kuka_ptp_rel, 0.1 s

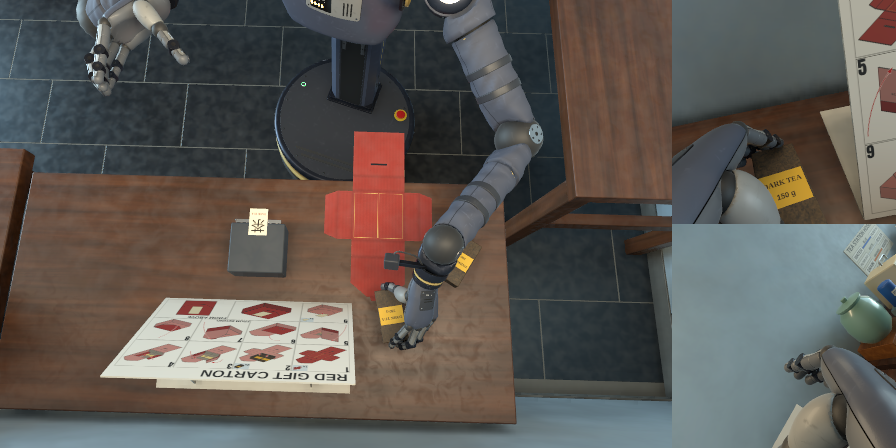R joints 76 39 -33 135 23 -95 135, 514 -150 482, 77 64 0, 64 -76 8, 96, tips 15 -12 123, 21 106 124, 4 106 125, -13 107 122, -28 104 102. L joints 53 48 -42 84 47 -63 61, 690 328 67, 21 -38 -90, -88 -48 -1, 96, tips 15 14 121, 21 -106 124, 4 -106 125, -13 -106 121, -27 -100 105. Torso joints 596. Camera 777 234 1075, -23 -8 -97, -33 94 0

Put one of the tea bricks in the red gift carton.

L: PTP_REL {A1 -2.39, A2 1.86, A3 0.59, A4 5.48, A5 -0.49, A6 -0.74, A7 2.91}
L: GRIP(90.8)
